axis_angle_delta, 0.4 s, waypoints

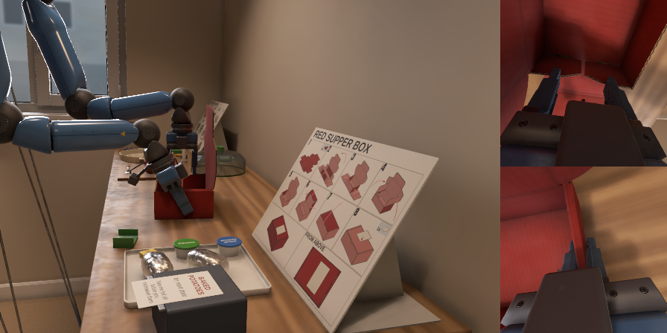R 528 -112 31, 47 0 -88, 3 -100 2, 13. L 511 124 83, 0 -1 -100, -100 -3 0, 66. Base. Camera 527 -1199 359, 15 97 -19, 99 -14 4

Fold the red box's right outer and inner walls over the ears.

right position: 0.2 0.0 -1.7; rotation: 0.76 0.24 -0.60 1.5; gripper: 1.4
left position: 0.1 0.1 -1.0; rotation: 0.87 -0.44 0.24 0.1
base: 0.0 0.0 0.0
